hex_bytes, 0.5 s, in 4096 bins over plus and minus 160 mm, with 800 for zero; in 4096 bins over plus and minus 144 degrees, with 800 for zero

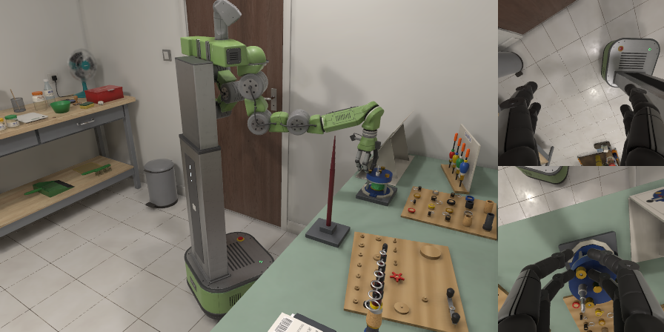R 499 692 1479, 0 100 0, 73 0 69, 20, tips 18 -18 147, 18 17 147, -18 18 147, -18 -18 147. L -348 696 2166, 0 100 0, 48 0 -88, 126, tips 18 74 147, 18 -74 147, -18 -74 147, -18 74 147. Base. Camera 820, -1 41 91, 100 3 0

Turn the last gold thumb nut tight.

79E7427FD8007FD4E8D78800800800800800800800800800800800800800800800800800800000800800800800800800800800800800800800800800800
